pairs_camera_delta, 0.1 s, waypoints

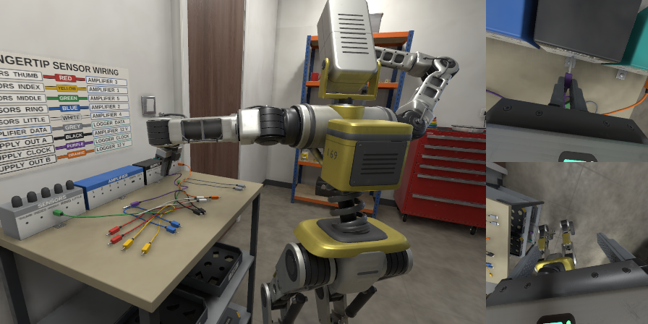R 418 -213 966, -4 96 27, 98 -1 20, 110. L -338 45 1049, -30 89 35, 37 -23 90, 12. Base. Camera 388, 4 -96 -27

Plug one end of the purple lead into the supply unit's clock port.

L: position x=-3 y=-1 z=+1 rotation rx=+0.4 ry=-0.3 rz=+1.2 grip=-12 | base forward=+0 left=+0 turn_left=+0.0
